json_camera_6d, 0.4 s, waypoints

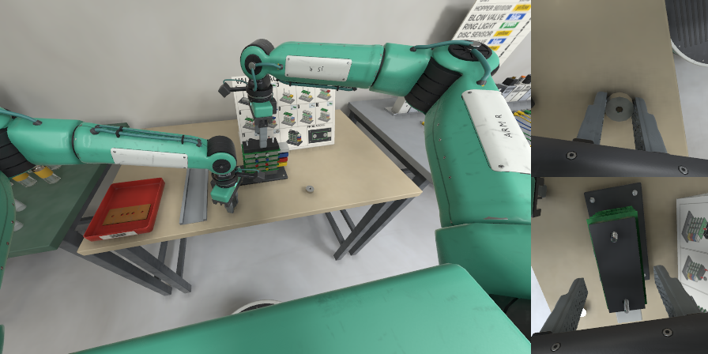R -16 -130 566, 0 68 73, -21 -71 67, 72. L -107 90 576, 0 68 73, -27 70 -66, 28. Base. Camera 498, 0 -68 -73
{"right": {"position": [-0.016, -0.130, 0.566], "rotation": [-0.977, 0.154, -0.147, -0.212, -0.715, 0.666], "gripper": 0.072}, "left": {"position": [-0.107, 0.090, 0.576], "rotation": [0.963, 0.199, -0.183, -0.270, 0.703, -0.658], "gripper": 0.028}, "base": [0.000, 0.000, 0.000]}

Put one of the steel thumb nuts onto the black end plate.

{"right": {"position": [0.033, -0.128, 0.532], "rotation": [-0.721, 0.505, -0.474, -0.693, -0.527, 0.492], "gripper": 0.050}, "left": {"position": [-0.106, 0.081, 0.567], "rotation": [0.964, 0.196, -0.180, -0.266, 0.706, -0.656], "gripper": 0.000}, "base": [0.000, 0.000, 0.000]}
